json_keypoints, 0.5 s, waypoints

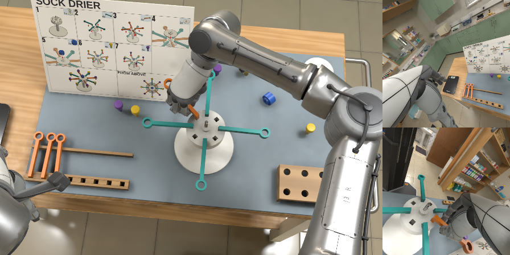R 585 -436 182, 2 2 -100, -12 99 1, 5, tips 17 39 134, 25 61 135, 6 59 135, -12 57 131. L 559 -49 483, 0 0 -100, -100 0 0, 104, tips 9 10 133, 25 -112 135, 6 -113 135, -11 -113 131. Base. Camera 258 -165 1165, 27 -23 -94, -64 -77 1
{"right": {"points": [582.7, -438.3, 301.7, 586.8, -448.7, 181.6, 583.7, -423.9, 181.9], "thumb": [16.6, 38.9, 134.4], "index": [25.0, 61.1, 135.4], "middle": [5.7, 59.0, 135.2], "ring": [-11.7, 57.3, 131.4]}, "left": {"points": [559.2, -49.7, 602.8, 497.1, -49.5, 482.9, 620.8, -49.4, 482.7], "thumb": [8.8, 9.9, 133.1], "index": [24.9, -112.5, 134.8], "middle": [6.5, -112.6, 135.3], "ring": [-11.4, -113.2, 131.3]}, "base": [0.0, 0.0, 0.000]}

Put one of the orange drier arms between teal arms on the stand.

{"right": {"points": [583.0, -438.8, 289.4, 586.7, -446.7, 169.3, 584.4, -426.8, 169.6], "thumb": [15.6, 55.9, 128.4], "index": [23.7, 51.8, 131.5], "middle": [5.8, 53.1, 132.8], "ring": [-11.1, 54.7, 130.8]}, "left": {"points": [558.9, -49.5, 602.9, 497.0, -49.4, 483.0, 620.7, -49.4, 482.8]}, "base": [-0.1, -0.1, 0.000]}
